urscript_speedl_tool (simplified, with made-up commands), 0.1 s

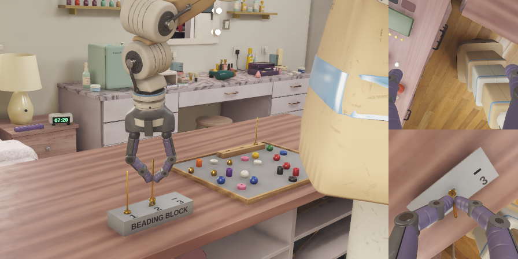R -71 317 860, 4 98 17, 100 -4 2, 0, tips 0 -7 146, 0 8 146. L -259 103 442, 0 100 0, 35 0 94, 126, tips 0 75 146, 0 -74 147. Base. Camera 410, 1 25 97, 100 -4 0

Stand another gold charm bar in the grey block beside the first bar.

right: speedl(in_tool([-0.001, -0.008, 0.016, 0.00, 0.00, 0.00]), a=5)
right: rq_move(254)
right: set_thumb([0.000, 0.000, 0.000])
right: set_index([0.000, 0.000, 0.000])
left: speedl(in_tool([0.000, 0.000, 0.000, 0.00, 0.00, 0.00]), a=5)
left: rq_move(0)
left: set_thumb([0.000, 0.000, 0.000])
left: set_index([0.000, 0.000, 0.000])
set_base([0.000, 0.000, 0.00])
